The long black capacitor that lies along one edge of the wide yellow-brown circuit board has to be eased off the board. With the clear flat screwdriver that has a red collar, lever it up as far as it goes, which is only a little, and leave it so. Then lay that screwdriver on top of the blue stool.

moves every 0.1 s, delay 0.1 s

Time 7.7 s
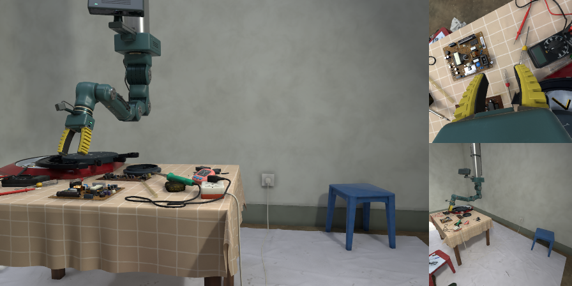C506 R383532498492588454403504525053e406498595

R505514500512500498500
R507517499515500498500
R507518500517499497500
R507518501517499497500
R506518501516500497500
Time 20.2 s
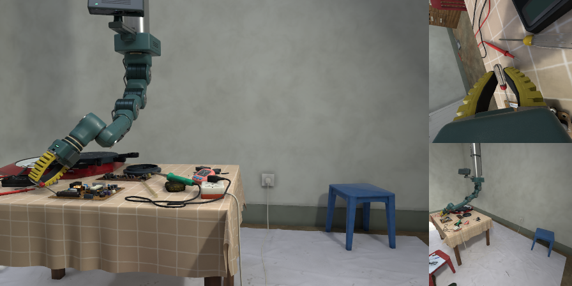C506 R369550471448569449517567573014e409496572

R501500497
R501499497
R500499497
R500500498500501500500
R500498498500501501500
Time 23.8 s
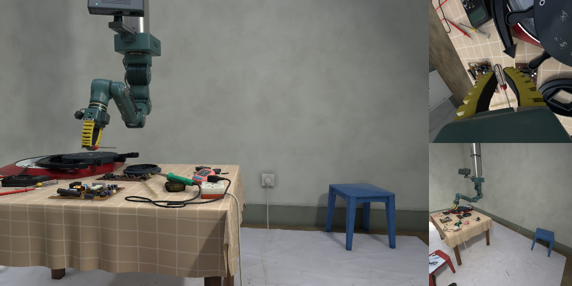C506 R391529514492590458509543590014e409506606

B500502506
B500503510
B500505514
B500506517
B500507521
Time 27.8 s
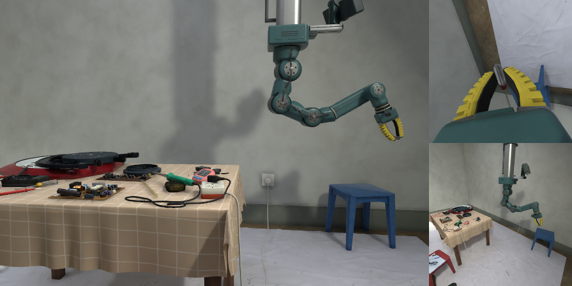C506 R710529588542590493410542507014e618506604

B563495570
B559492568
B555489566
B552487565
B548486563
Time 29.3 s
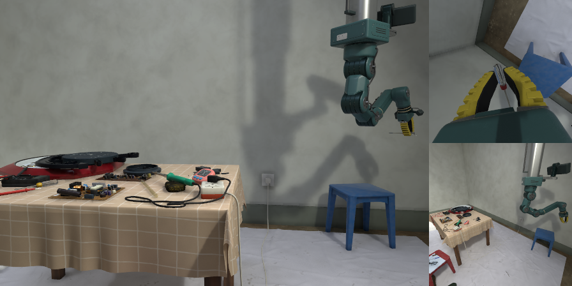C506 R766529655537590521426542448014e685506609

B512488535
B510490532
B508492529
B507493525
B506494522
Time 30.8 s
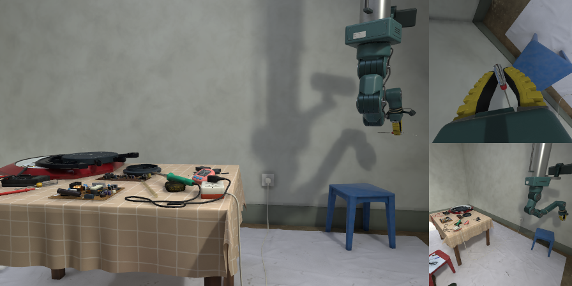C506 R762531673531591528439542433014e693506610

R478546505498492502500
R477548506498492502500
R477547507498492502500
R477548506498492503500
R477548506498492503500
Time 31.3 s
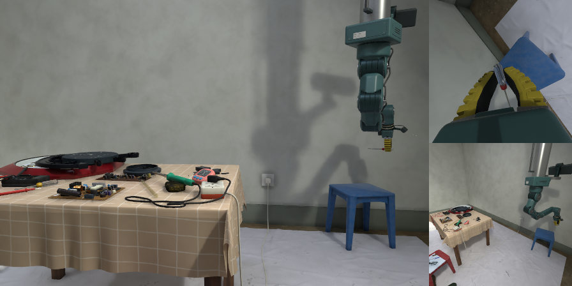C506 R751556676524593528448536423014e687512605

R477548505498491502500
R477547506498491502500
R478547506498492503500
R479546506497493503500
R480544505494494504500
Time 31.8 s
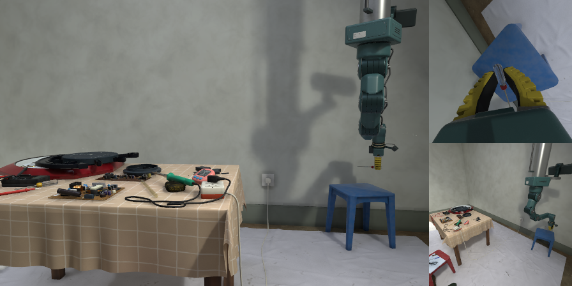C506 R738583679514596526459530413014e685517605

R482542504491496505500
R485539504488498506500
R488535503487499506500
R492528502490500505500
R495523500494500503500
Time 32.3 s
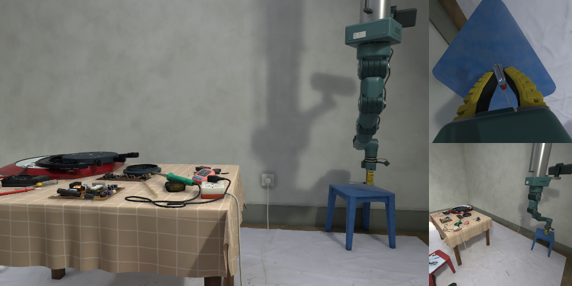C506 R729606681503600508464509407014e689516620

R497517499497500501500
R499512499
R500506500
hold
hold
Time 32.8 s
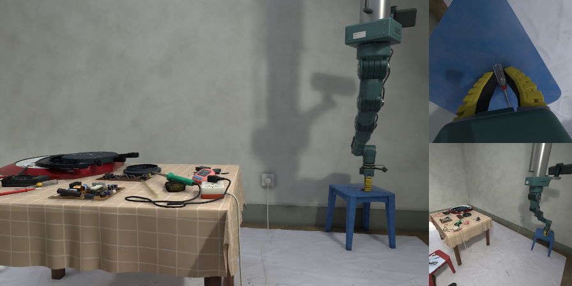C506 R727614682501600502463502407014e692514629

R500501500500500500524
hold
hold
hold
hold
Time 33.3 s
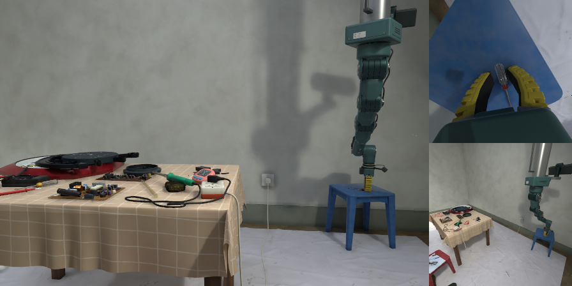C506 R728614682501600503463503407036e692514629

hold
R499499498
R499489498
R499476498502500499527
R498468496507500496500
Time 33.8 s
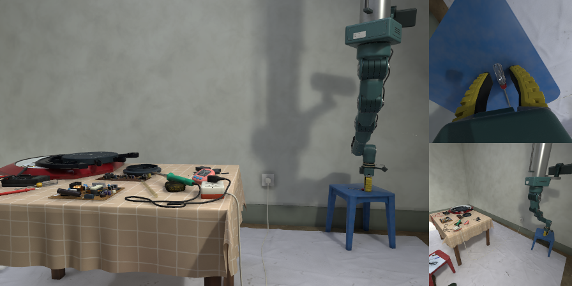C506 R727612681501600502463502407037e691514627

R496466491511500494500
R494466488514500493500
R495468489514500492500
R496474493512500493500
R497481496509500495500
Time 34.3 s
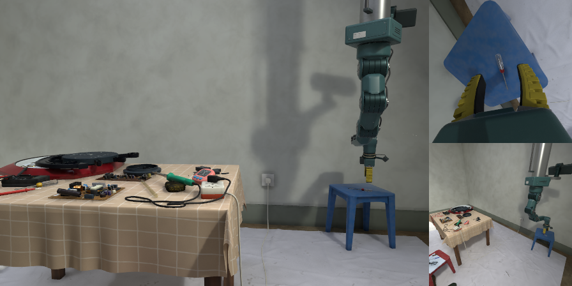C506 R725594677512597522465525410065e682519602

R499490498
hold
R501499501
hold
hold
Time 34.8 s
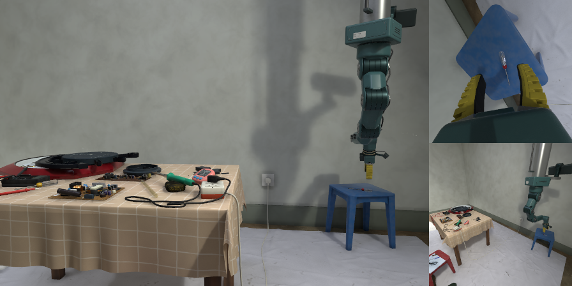C506 R724589676516594530466533412065e679519595

hold
hold
hold
hold
hold
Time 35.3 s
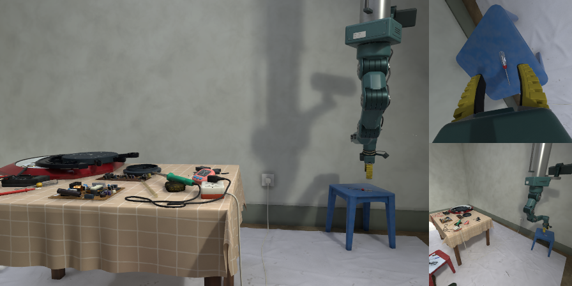C506 R724589676516594530466533412065e679519595

hold
hold
hold
hold
hold
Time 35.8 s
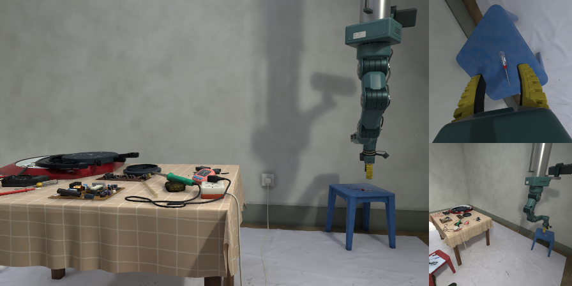C506 R724589676516594530466533412065e679519595

done
